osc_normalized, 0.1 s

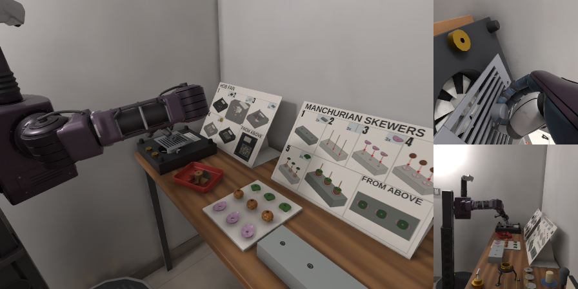R 527 -3 92, 48 -17 -86, 34 94 1, 18, tips 12 24 104, 20 55 105, 5 56 105, -8 35 48, -18 34 44. Base. Camera -71 -706 491, 71 55 -44, 59 -81 -5

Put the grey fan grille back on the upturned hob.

[-0.015, 0.001, 0.000, 0.000, 0.000, 0.000, 0.91, 0.000, 0.000, 0.000, 0.000, 0.000, 0.000, 0.000, 0.000, 0.000, 0.000, 0.000, 0.000, 0.000, 0.000, 0.000, 0.000, 0.000, 0.000]
